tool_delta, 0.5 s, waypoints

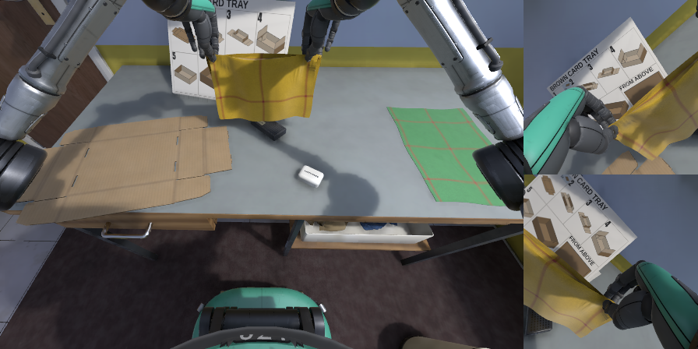R 107 207 470, -4 98 18, -15 -18 97, 0, tips 16 45 121, 19 59 125, 5 57 125, -12 52 122, -28 53 109. L -112 208 471, 2 98 18, -15 18 -97, 0, tips 15 -46 121, 17 -60 125, 4 -56 124, -12 -52 122, -27 -55 109. Base. Head 0 44. Camera 1219, 0 82 57, 100 0 0

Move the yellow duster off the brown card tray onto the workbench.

R500501501500500500500t504527484i500479491m500489495r500500500l500500500 L497499501500500500500t505472484i503522491m501509496r500500500 B502361498
